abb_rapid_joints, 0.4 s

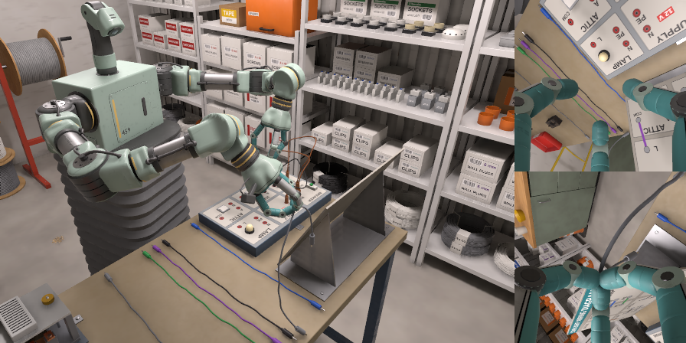R joints 89 30 -71 73 -137 81 40, 749 -177 333, 65 20 -73, -73 42 -54, 0, tips 0 -9 134, 6 4 134, -6 4 134. L joints 87 30 -69 83 -119 122 78, 530 111 281, -14 -32 -94, 40 85 -35, 49, tips 0 33 147, 28 -16 147, -28 -16 147. Torso joints 448. Base. Camera 1012 -833 841, -41 76 -50, 88 47 -1
T_ROB_R: MoveAbsJ [89.1,30.4,-70.7,73.0,-137.3,80.6,39.8], vmax, fine, tool0;
T_ROB_R: g_MoveTo 0.0;
T_ROB_R: Set_thumb [0.0,-8.7,133.8];
T_ROB_R: Set_index [6.4,3.9,133.8];
T_ROB_R: Set_middle [-5.9,4.2,134.2];
T_ROB_L: MoveAbsJ [87.1,30.1,-68.9,83.2,-119.5,122.5,78.4], vmax, fine, tool0;
T_ROB_L: g_MoveTo 49.5;
T_ROB_L: Set_thumb [0.0,33.2,146.9];
T_ROB_L: Set_index [28.2,-16.4,146.7];
T_ROB_L: Set_middle [-28.2,-16.3,146.5];
Set_torso [447.8];
Set_base [0.0,0.0,0.0];

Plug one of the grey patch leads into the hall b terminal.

T_ROB_R: MoveAbsJ [91.4,21.0,-68.0,53.0,-141.6,75.0,46.8], vmax, fine, tool0;
T_ROB_R: Set_thumb [0.0,-0.9,128.4];
T_ROB_R: Set_index [-3.0,-1.7,126.5];
T_ROB_R: Set_middle [4.0,-2.7,126.1];
T_ROB_L: MoveAbsJ [80.7,21.7,-61.5,91.1,-123.4,118.5,101.5], vmax, fine, tool0;
T_ROB_L: Set_thumb [0.0,33.3,146.8];
T_ROB_L: Set_index [28.3,-16.4,146.6];
T_ROB_L: Set_middle [-28.3,-16.2,146.5];
Set_torso [450.5];
Set_base [-0.2,0.1,0.0];
